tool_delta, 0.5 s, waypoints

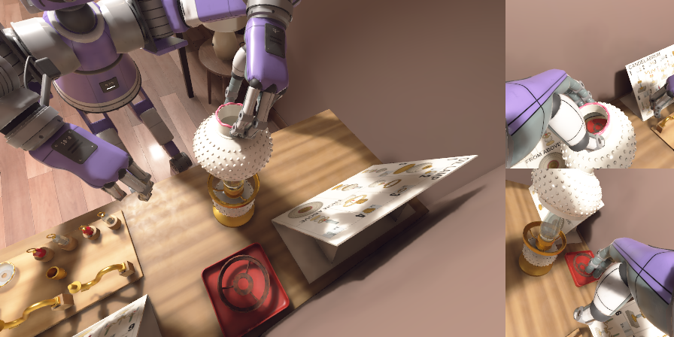R -201 389 194, 0 100 0, 94 0 -35, 60, tips 15 9 124, 24 84 126, 6 84 126, -10 41 66. L -9 282 268, -37 91 -21, -32 9 94, 50, tips 15 -14 124, 24 -79 125, 6 -79 125, -11 -43 55. Camera 672, 6 85 52, 100 -7 0

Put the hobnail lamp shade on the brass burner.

R500500500t500500500i500500500m500500500r500500499 L453510601500500500485t502471494i499512498m499518495r500500500
